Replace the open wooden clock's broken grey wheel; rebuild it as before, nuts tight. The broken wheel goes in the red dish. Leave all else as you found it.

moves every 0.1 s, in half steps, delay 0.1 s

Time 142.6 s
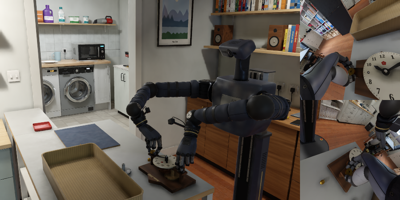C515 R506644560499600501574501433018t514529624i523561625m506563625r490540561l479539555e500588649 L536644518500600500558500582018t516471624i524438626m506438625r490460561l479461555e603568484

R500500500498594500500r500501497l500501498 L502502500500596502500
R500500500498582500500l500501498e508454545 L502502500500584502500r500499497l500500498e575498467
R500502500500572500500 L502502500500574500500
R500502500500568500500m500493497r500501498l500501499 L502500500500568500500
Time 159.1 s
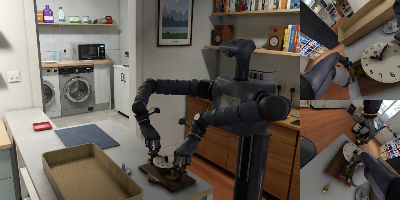C515 R506645560499600501544501410017t515529624i524561625m506561626r490541559l479539554e501583658 L536645518501600499585500553018t516473624i524439625m507440625r490460561l479460555e614568479

R500502502500568500500r500501498 L502500500502566502500i498508498r500500497l500500498
R502502502500564500500 L502502498502562500500r500499497l500499498e539484491
R502502502500562500500r500501498l500501499e503488505 L502502498500562500500e525470501
R502502502500562500500e498522502 L502502498500560500500
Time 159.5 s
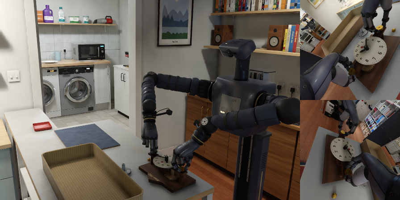C515 R506645560500600500496500400017t514529624i524561625m506561626r490541557l478540552e502576661 L536645518500600500600500505017t516472624i524438626m506440625r490460558l479460553e622565476

R500502500500562500500 L502502498502558500500i499509497r499499499l500499499
R500502500500558502500 L499500496500554500500e509508496
R500500500500554502500t501510497m500494497r500501499l500501499 L499502496500552500500e511544485
R500500500500552500500t501508498i499496499m500494498 L501502496502552498500t499491498r500498499e512568481
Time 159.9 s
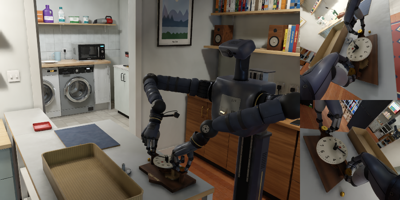C515 R506645560499600500453500412017t515529624i524561625m506561626r490542556l478541551e501579658 L536645518500600499592500462017t516472624i524439626m506441624r490459557l478459552e624568475

R500502500500558500500r500501500 L501502496502556498500e505580485
R500502500500570500500m500495498l501500501 L502502498500568500500e490590492
R500500498500580500500t500509498 L502502498500580500500e473582500
R500502498502590500500 L501502496502590498500
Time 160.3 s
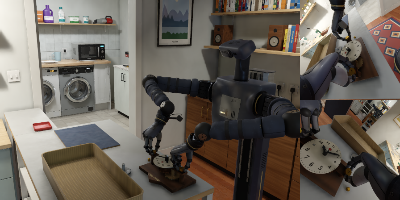C515 R506645560500600499417499444018t515528624i524561626m507561626r490543556l478542551e500579647 L536645518499600499564500423017t516471624i524438626m506440625r490457556l478458551e622586473

R500502500502600500500 L502502498501598496500
R498502502500604500500e510512408 L502502500502604498500e415512533
R498502502500604500500e519482410 L502500500502606498500
R500502502502604500500t501511497i499496498e529446409 L502500500500606498500
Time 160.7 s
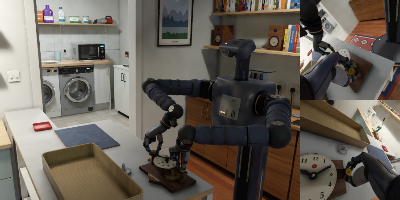C515 R506645560500600499401500516018t515528625i524561625m507561626r490543556l478542551e503580627 L536645518499600500495500400017t515471624i524438626m506440625r490457556l478458551e605590480

R500502500502602500500t501512497i499495498m499495498e536434416 L500502498500602498500e416488556
R500500500500570502500t501513497m499494498e527456447 L500500498500568498500t500495499i498507498m500502500l500500499
R498500500500528502500t502513497 L500500500500526498500
L502500502500506498500
